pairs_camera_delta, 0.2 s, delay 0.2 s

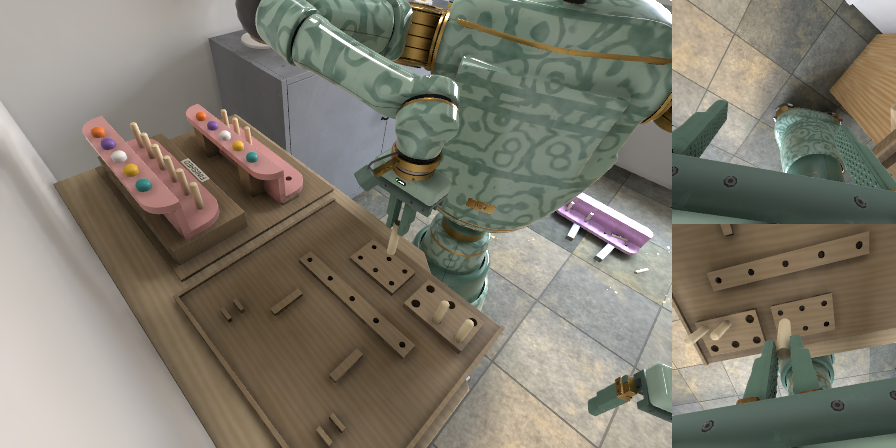R 106 0 595, -5 69 73, -69 -55 47, 14. L 429 282 484, -5 67 74, -91 -34 25, 110. Base. Camera 638, 5 -68 -74

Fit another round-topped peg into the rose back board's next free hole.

R: position x=-78 y=-54 z=+34 rotation rx=+0.4 ry=-0.1 rz=+0.2 grip=-14 | L: position x=+0 y=+0 z=+0 rotation rx=+0.0 ry=+0.1 rz=+0.0 | base forward=+0 left=+0 turn_left=+0.0
